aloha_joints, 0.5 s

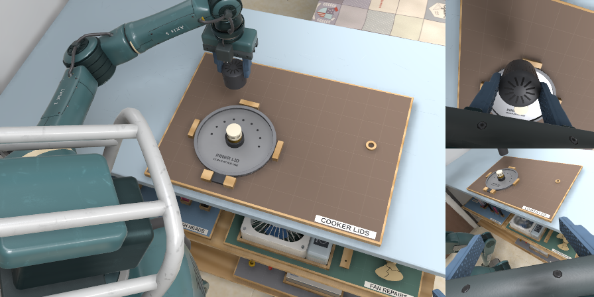R joints -29 54 60 128 -58 86 -42, 301 -320 253, 39 76 -52, 89 -45 1, 110. L joints 78 40 -65 80 -103 104 60, 544 258 155, 2 1 -100, 41 -91 0, 54. Torso joints 359. Base. Camera 56 -288 1013, 31 42 -85, 68 -72 -10
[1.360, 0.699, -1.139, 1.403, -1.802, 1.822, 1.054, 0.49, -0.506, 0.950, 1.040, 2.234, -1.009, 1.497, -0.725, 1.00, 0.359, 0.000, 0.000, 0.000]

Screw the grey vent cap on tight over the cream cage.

[1.316, 0.751, -1.207, 1.781, -1.716, 1.793, 1.868, 0.40, -0.507, 0.949, 1.040, 2.235, -1.010, 1.496, -0.725, 1.00, 0.359, 0.000, 0.000, 0.000]
